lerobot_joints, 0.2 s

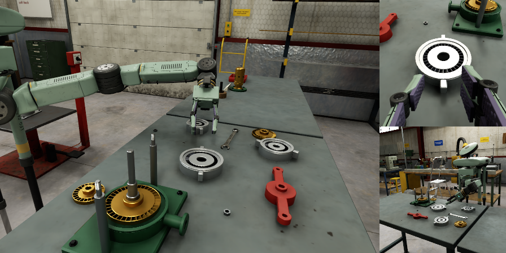R joints -45 102 97 35 21 91 84, 889 122 80, 18 -81 -56, -98 -21 0, 48. Torso joints 582. Base. Camera 1031 -546 359, -25 89 -38, 96 29 4
{"j1.pos": -45.1, "j2.pos": 102.2, "j3.pos": 97.0, "j4.pos": 35.3, "j5.pos": 21.2, "j6.pos": 91.3, "j7.pos": 83.8, "grip.pos": 40, "t1.pos": 581.7, "forward.pos": 0.0, "left.pos": 0.0, "turn_left.pos": 0.0}

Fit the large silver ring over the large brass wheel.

{"j1.pos": -46.5, "j2.pos": 100.6, "j3.pos": 97.1, "j4.pos": 39.4, "j5.pos": 22.0, "j6.pos": 88.0, "j7.pos": 84.3, "grip.pos": 25, "t1.pos": 581.7, "forward.pos": -0.1, "left.pos": 0.1, "turn_left.pos": 0.0}
